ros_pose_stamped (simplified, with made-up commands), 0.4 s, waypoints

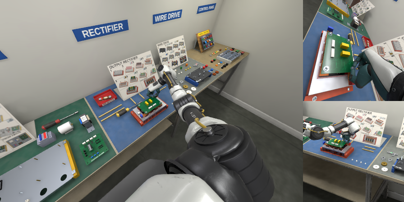R 507 -445 80, 4 8 -100, 48 87 9, 0, tips 17 34 106, 19 55 107, 7 43 72, -10 40 64, -21 39 57. Base. Head -40 48. Camera 53 -57 698, 51 -43 -74, -64 -77 0
pose: {position: {x: 0.5074, y: -0.4452, z: 0.0801}, orientation: {x: 0.250, y: 0.967, z: 0.042, w: 0.011}}
gripper: {position: 0.0005}
thumb: {thumb_x: 0.0174, thumb_y: 0.0339, thumb_z: 0.1064}
index: {index_x: 0.0187, index_y: 0.0554, index_z: 0.1072}
middle: {middle_x: 0.0067, middle_y: 0.0433, middle_z: 0.0722}
ring: {ring_x: -0.0096, ring_y: 0.0403, ring_z: 0.0635}
little: {little_x: -0.0210, little_y: 0.0390, little_z: 0.0574}
base: {forward: 0.0000, left: 0.0000, turn_left: 0.000}
head: {pan: -0.696, tilt: 0.835}

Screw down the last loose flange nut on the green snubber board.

pose: {position: {x: 0.5070, y: -0.4474, z: 0.0788}, orientation: {x: 0.442, y: 0.896, z: 0.038, w: 0.017}}
gripper: {position: 0.0000}
thumb: {thumb_x: 0.0174, thumb_y: 0.0374, thumb_z: 0.1044}
index: {index_x: 0.0188, index_y: 0.0540, index_z: 0.1062}
middle: {middle_x: 0.0068, middle_y: 0.0434, middle_z: 0.0674}
ring: {ring_x: -0.0100, ring_y: 0.0408, ring_z: 0.0594}
little: {little_x: -0.0209, little_y: 0.0394, little_z: 0.0546}
base: {forward: -0.0001, left: 0.0000, turn_left: 0.000}
